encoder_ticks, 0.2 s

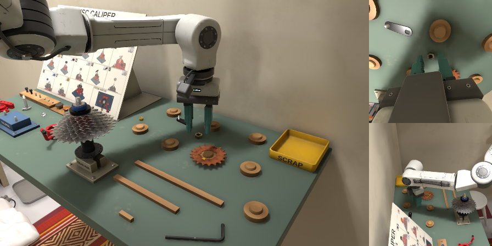R joints -57 53 83 72 -53 -85 -48, 831 123 31, 0 0 -100, 57 -82 0, 35. Torso joints 542. Base. Camera 363 -317 395, 60 63 -48, 71 -70 -2
1394,2652,2988,2864,1448,1081,1503,35,542,0,0,2048

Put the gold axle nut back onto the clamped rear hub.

1400,2640,2988,2841,1458,1100,1513,35,542,0,0,2048
